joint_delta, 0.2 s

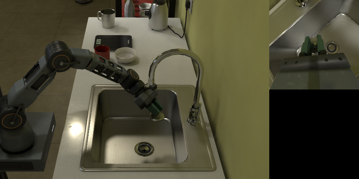R joints -20 38 89 104 -42 109, 669 90 921, 68 -45 -58, -55 -84 0, 19. Torso joints 419. Camera 536 -1035 1884, 2 80 -60, 100 -1 1

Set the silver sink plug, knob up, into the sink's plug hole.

R505517556453482608481
